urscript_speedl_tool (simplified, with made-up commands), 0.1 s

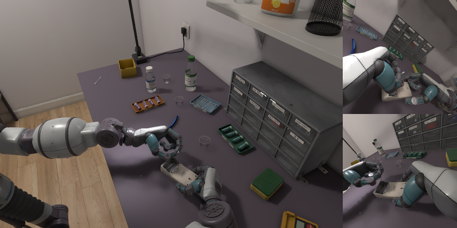R 35 686 458, -58 62 53, 67 0 74, 37, tips 22 19 153, 22 96 155, 9 56 78. L 0 635 521, 70 37 -61, -66 -1 -75, 0, tips 25 -49 133, 29 -65 135, 9 -55 79. Camera 703, -2 65 76, 100 3 0

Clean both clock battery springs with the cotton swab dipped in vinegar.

right: speedl(in_tool([0.000, 0.000, 0.000, 0.00, 0.00, 0.00]), a=5)
right: rq_move(208)
right: set_thumb([0.000, 0.000, 0.000])
right: set_index([0.000, 0.000, 0.000])
right: set_middle([0.000, 0.000, 0.000])
left: speedl(in_tool([0.000, 0.000, 0.000, 0.00, 0.00, 0.00]), a=5)
left: rq_move(255)
left: set_thumb([0.000, 0.000, 0.000])
left: set_index([0.000, 0.000, 0.000])
left: set_middle([0.000, 0.000, 0.000])
